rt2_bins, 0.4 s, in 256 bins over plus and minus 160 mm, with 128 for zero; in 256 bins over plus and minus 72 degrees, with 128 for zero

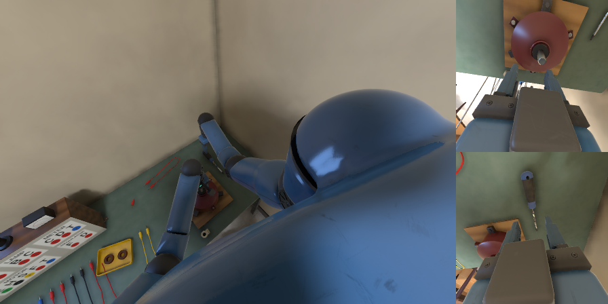R 606 -325 150, 0 0 -100, 2 -100 0, 52. L 408 -132 180, 0 0 -100, 3 -100 0, 56. Base. Camera 87 -46 960, 44 -35 -83, -62 -78 0

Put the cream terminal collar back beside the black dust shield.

0 128 128 128 128 128 128 113 70 164 87 128 128 128 92 128 128 128
